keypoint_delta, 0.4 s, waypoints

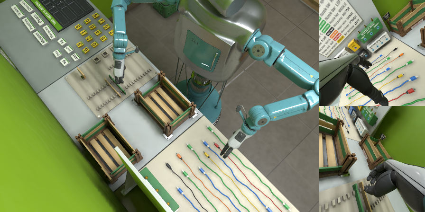R -199 1336 710, 0 100 -2, -23 -2 -97, 14, tips 15 32 124, 24 61 125, 7 62 125. L 334 1257 322, 0 100 0, 63 0 77, 96, tips 15 12 123, 21 -106 124, 4 -106 125. Base. Camera 1476, 0 92 38, 100 0 0

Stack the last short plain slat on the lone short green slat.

R431559517511499491487500514t500500500i500499500m500500500 L500500500
